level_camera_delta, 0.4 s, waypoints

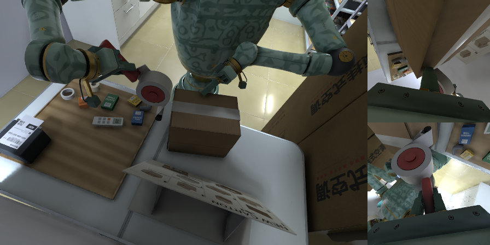R -118 395 445, 53 56 64, -77 63 9, 22. L 140 521 499, -70 53 -48, 0 -67 -75, 0. Base. Camera 723, 10 82 56, 99 -12 0

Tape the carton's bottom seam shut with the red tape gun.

R478510478492533532479 L513479485517481505517 B500500500
